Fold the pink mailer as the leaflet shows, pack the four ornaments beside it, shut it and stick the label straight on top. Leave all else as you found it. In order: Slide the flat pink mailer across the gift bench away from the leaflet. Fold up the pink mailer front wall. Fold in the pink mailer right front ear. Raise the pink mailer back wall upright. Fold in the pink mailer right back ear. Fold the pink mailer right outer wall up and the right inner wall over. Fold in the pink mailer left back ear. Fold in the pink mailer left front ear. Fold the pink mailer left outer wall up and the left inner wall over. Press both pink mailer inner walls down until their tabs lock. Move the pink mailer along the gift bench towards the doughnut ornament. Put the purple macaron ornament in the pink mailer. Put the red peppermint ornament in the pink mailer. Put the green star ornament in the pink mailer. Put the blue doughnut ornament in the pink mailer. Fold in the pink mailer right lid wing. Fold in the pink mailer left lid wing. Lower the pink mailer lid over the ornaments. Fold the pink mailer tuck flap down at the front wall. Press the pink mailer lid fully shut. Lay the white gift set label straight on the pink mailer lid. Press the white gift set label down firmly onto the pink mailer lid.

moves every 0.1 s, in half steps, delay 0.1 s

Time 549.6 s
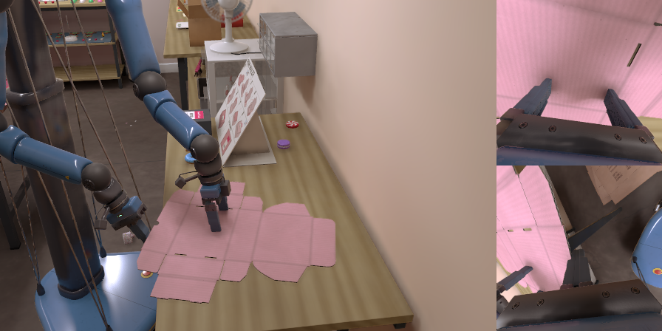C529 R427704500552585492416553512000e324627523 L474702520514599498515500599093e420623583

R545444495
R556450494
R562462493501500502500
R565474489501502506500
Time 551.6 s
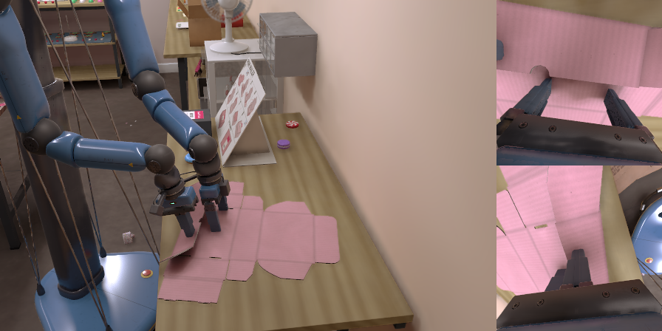C529 R456696496527596496405527514000e363631513 L474702520515599498515500599093e420623583

hold
hold
hold
hold
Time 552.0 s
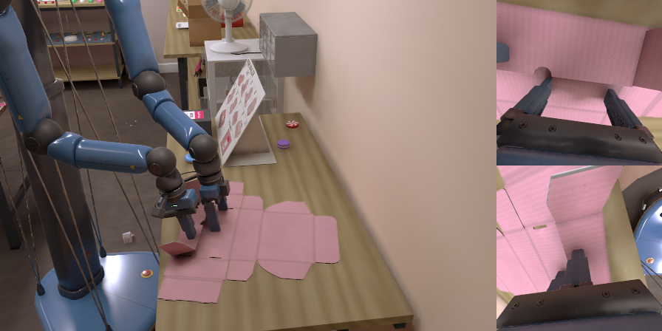C529 R457698496527596496405527514000e364631513 L474702520514599498515500599093e420623583

hold
hold
hold
R507518496499498503500
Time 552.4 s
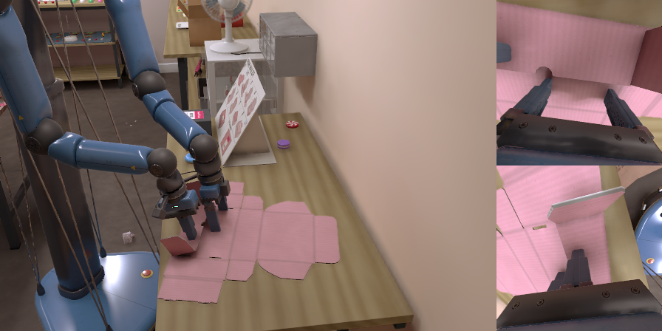C529 R457698496527596496405527514000e365631513 L474702520514599498515500599093e420623583

R510520494499496503500
R514520492500494500500
R516520491500494500500
hold
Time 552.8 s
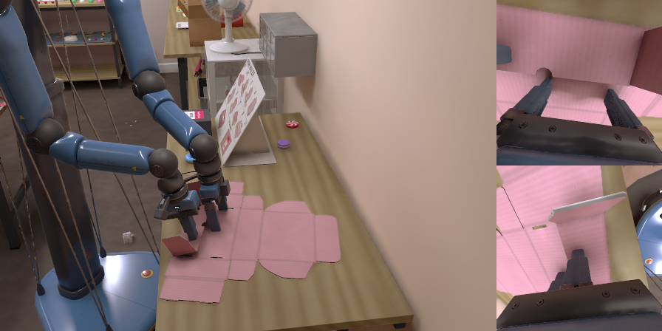C529 R458699496527596497404527512000e366631513 L474702520514599498515500599093e420623583

hold
hold
R486488496
R462456498
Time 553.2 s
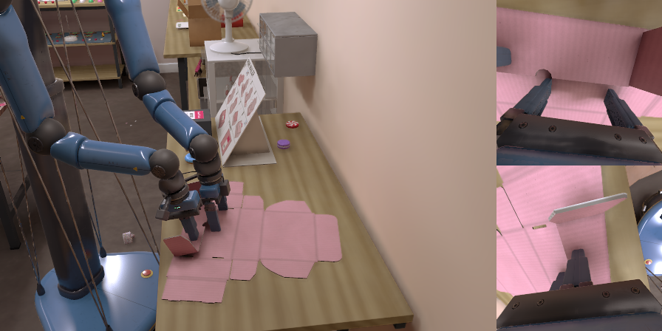C529 R458698495527596498404527511000e366631513 L474702520514599498514500599093e420623583

R436456501500500496500
R420472501502500492540
R409494493511498494540
R409512484518498499540
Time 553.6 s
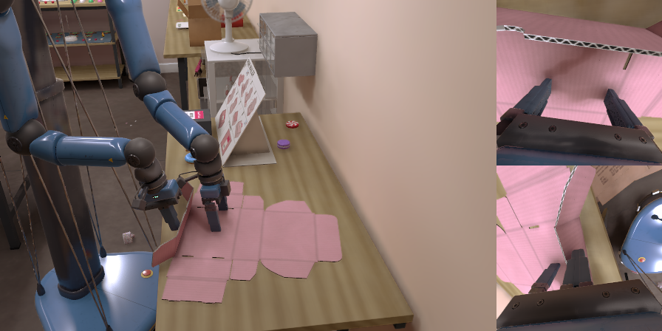C529 R444690495530595499405530511000e352632516 L474702520514599498514500599093e420624583

R416524476522500502540
R424530469522500502540
R439542456520500503533
R459552443520500503500
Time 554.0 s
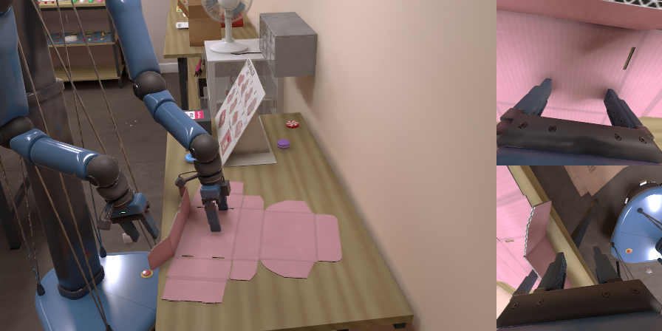C529 R425695489530594515405528515055e341631522 L474702520514599498514500599093e420623583

R492540431514498504500
R523520426507498505500
R554504436504500507500
R574490457501500506500
